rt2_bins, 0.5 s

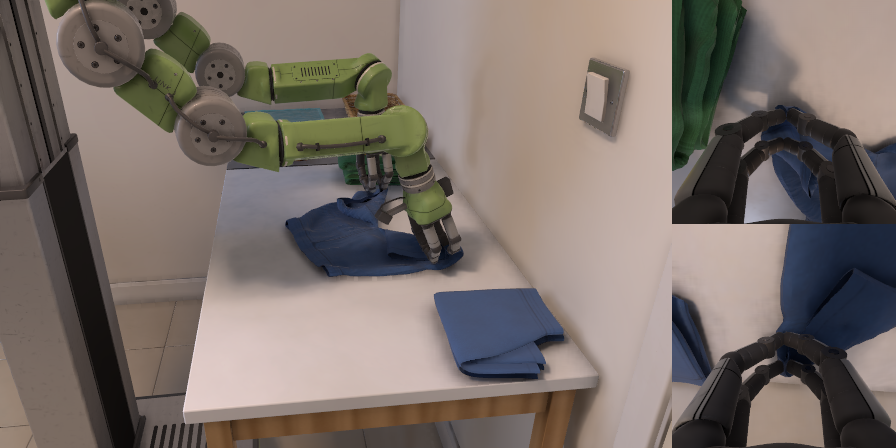R 605 -93 819, 34 6 -94, -19 98 0, 0, tips 19 -5 147, 18 5 147, -18 9 145, -18 -7 145. L 541 220 822, 7 2 -100, 20 -98 0, 0, tips 19 9 144, 18 -5 143, -18 -5 143, -18 5 143. Base. Camera 308 -971 1336, 11 89 -45, 99 -12 -1

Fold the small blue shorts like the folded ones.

0 128 128 129 128 128 128 226 128 116 131 128 143 133 128 142 133 128 114 133 128 126 129 128 128 128 210 128 146 135 128 103 139 128 103 139 128 152 138 128 128 128
